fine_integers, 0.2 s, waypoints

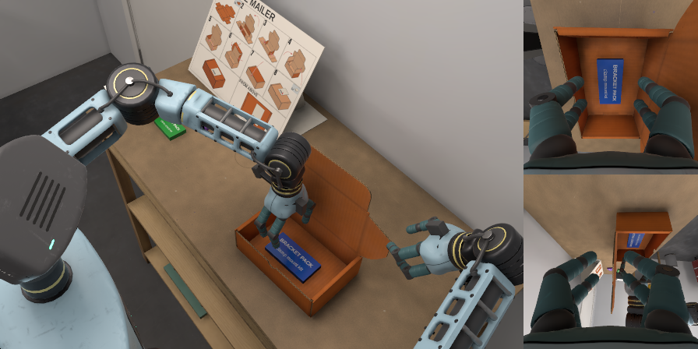R 592 -223 210, 3 65 -76, -100 -4 -7, 35, tips 19 -26 131, 19 26 131, -19 26 131, -19 -26 131. L 492 2 105, 1 0 -100, 100 10 1, 71, tips 19 44 131, 19 -44 131, -19 -44 131, -19 44 131. Base. Camera 83 -454 1018, 39 50 -77, 79 -61 0
59244,-22291,20991,-18505,17432,6098,3550,1859,-2600,13108,1857,2570,13120,-1857,2602,13108,-1857,-2578,13117,49236,201,10539,21076,23211,49,7145,1853,4409,13113,1857,-4355,13105,-1857,-4389,13132,-1857,4354,13128,0,0,0

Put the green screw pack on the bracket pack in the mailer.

59277,-22238,20985,-18519,17446,6068,3608,1859,-2626,13045,1857,2608,13127,-1857,2571,13138,-1857,-2586,13146,48459,6626,12000,21125,23262,0,7206,1854,4479,13105,1857,-4387,13104,-1857,-4419,13131,-1857,4384,13128,0,-3,-1
